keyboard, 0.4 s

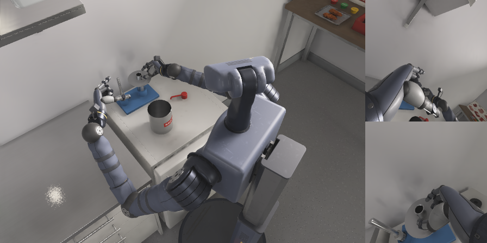R -242 1045 1143, -82 56 -4, -5 0 100, 34, tips 15 13 124, 16 80 125, 6 44 75, -10 40 67, -21 39 60. L -279 799 795, 67 14 73, 70 20 -68, 72, tips 15 12 123, 16 -105 124, 6 -44 74, -10 -40 67, -21 -39 59. Base. Camera 1220, -2 79 61, 100 3 0

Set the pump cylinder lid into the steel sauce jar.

R> a17 f11 x6 thumb 0 4 0 index 0 -5 0 ring 0 0 -1 little 0 1 0
